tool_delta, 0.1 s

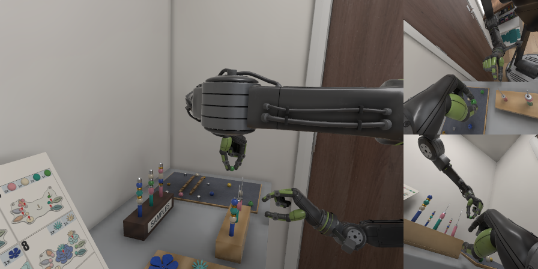R 200 345 647, -94 26 20, -21 -95 23, 15, tips 15 26 125, 15 68 125, 7 43 74, -10 40 66, -22 39 60. L 99 248 710, 0 100 0, -93 0 -36, 2, tips 15 -34 124, 16 -60 125, 7 -44 67, -10 -41 60, -21 -41 54. Base. Camera 404, 1 21 98, 100 -3 0

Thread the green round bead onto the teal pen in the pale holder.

R500500500500500500499t500500500i500501501r500500500l500500500 L538513468500500515498t500494499i501506498m500500500r500500500l501500500 B500500500
